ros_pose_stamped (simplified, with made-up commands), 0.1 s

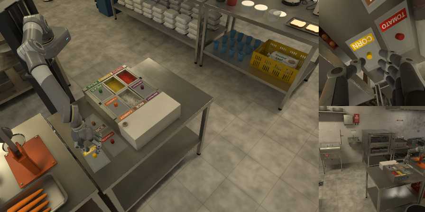R 585 -572 889, 12 -5 -99, 92 38 9, 34, tips 0 -30 176, 30 27 178, 0 28 178, -30 27 178. Base. Camera 1140 -1083 1929, -18 63 -75, 97 22 -5
pose: {position: {x: 0.5847, y: -0.5718, z: 0.8891}, orientation: {x: 0.557, y: 0.828, z: 0.011, w: 0.065}}
gripper: {position: 0.0342}
thumb: {thumb_x: 0.0000, thumb_y: -0.0298, thumb_z: 0.1759}
index: {index_x: 0.0303, index_y: 0.0272, index_z: 0.1777}
middle: {middle_x: 0.0000, middle_y: 0.0277, middle_z: 0.1780}
ring: {ring_x: -0.0303, ring_y: 0.0274, ring_z: 0.1778}
base: {forward: 0.0000, left: 0.0000, turn_left: 0.000}

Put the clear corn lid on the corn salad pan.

pose: {position: {x: 0.5841, y: -0.5803, z: 0.8796}, orientation: {x: 0.556, y: 0.828, z: 0.008, w: 0.070}}
gripper: {position: 0.0349}
thumb: {thumb_x: 0.0000, thumb_y: -0.0306, thumb_z: 0.1762}
index: {index_x: 0.0303, index_y: 0.0273, index_z: 0.1776}
middle: {middle_x: 0.0000, middle_y: 0.0271, middle_z: 0.1785}
ring: {ring_x: -0.0303, ring_y: 0.0275, ring_z: 0.1777}
base: {forward: -0.0001, left: 0.0000, turn_left: 0.000}
